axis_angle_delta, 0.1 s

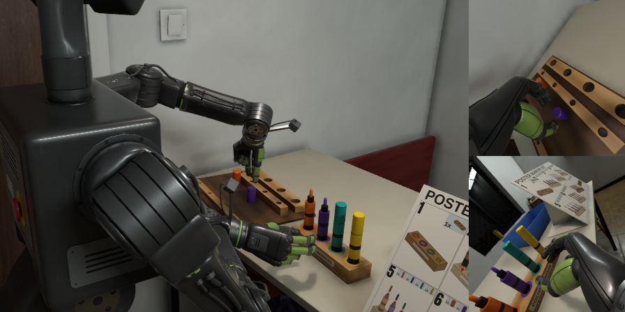R 505 35 844, 96 8 -28, 8 -100 0, 33, tips 15 23 124, 24 70 125, 6 71 125, -10 40 66, -22 39 59. L 592 361 856, 0 0 -100, -38 -93 0, 35, tips 15 -22 124, 24 -72 125, 6 -72 125, -10 -40 66, -22 -39 60. Base. Camera -148 -699 1405, 50 79 -36, 85 -53 2

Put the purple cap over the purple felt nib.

right position: 0.0 0.0 0.0; gripper: 3.3; thumb: 0.0 0.0 0.0; index: 0.0 0.1 0.0; middle: 0.0 0.0 0.0; ring: 0.0 0.0 -0.1; little: 0.0 0.0 0.0
left position: 0.0 0.6 -2.2; rotation: 0.10 0.10 0.99 3.5; gripper: 3.5; thumb: 0.0 0.0 0.0; index: 0.0 0.0 0.0; middle: 0.0 0.0 0.0; ring: 0.0 0.0 -0.1; little: 0.0 0.0 0.0
base: 0.0 0.0 0.0
